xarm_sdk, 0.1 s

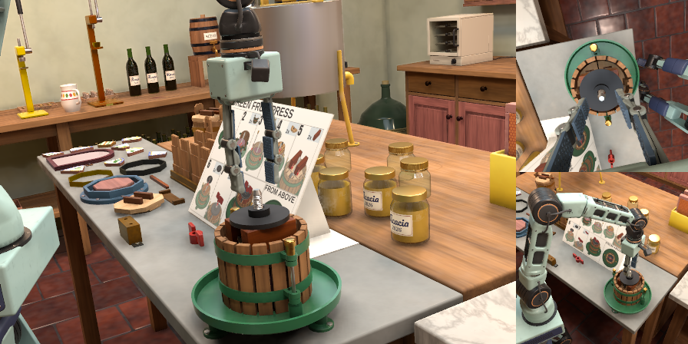R 466 -15 242, 0 0 -100, -88 -47 0, 51. Base. Camera 426 -911 493, 5 96 -27, 99 -8 -9
arm.set_servo_cartesian([466.2, -14.6, 241.5, -179.9, 0.0, -61.8])
arm.set_gripper_position(311)
base.move(0.0, 0.0, 0.0)

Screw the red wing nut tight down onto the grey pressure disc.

arm.set_servo_cartesian([463.5, -6.6, 250.5, -180.1, 0.2, -61.8])
